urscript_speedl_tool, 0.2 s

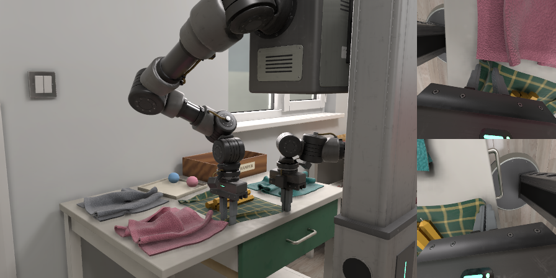R 253 397 1096, 0 100 0, 69 0 -73, 2. L 58 397 998, 0 100 0, -68 0 73, 25. Base. Camera 410, 0 15 99, 100 0 0

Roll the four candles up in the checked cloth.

speedl(in_tool([0.000, 0.000, 0.000, 0.00, 0.00, 0.00]), a=5) # right
rq_move(245) # right
speedl(in_tool([0.001, 0.009, 0.000, 0.00, 0.00, 0.00]), a=5) # left
rq_move(203) # left
set_base([0.000, 0.000, 0.00])
